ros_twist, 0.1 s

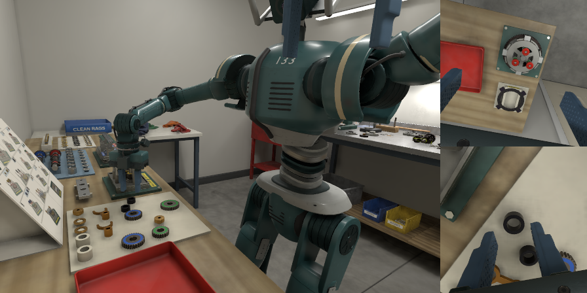R 403 -300 52, 0 0 -100, -78 62 0, 38. L 289 300 433, 0 0 -100, 0 100 0, 110. Base. Camera 564 515 379, -50 -83 -23, -86 51 3

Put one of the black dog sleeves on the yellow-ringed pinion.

right_twist: {linear: {x: -0.004, y: 0.002, z: 0.000}, angular: {x: 0.00, y: 0.00, z: 0.00}}
right_gripper: {position: 0.038}
left_twist: {linear: {x: 0.000, y: 0.000, z: 0.000}, angular: {x: 0.00, y: 0.00, z: 0.00}}
left_gripper: {position: 0.110}
cmd_vel: {linear: {x: 0.000, y: 0.000}, angular: {z: 0.00}}
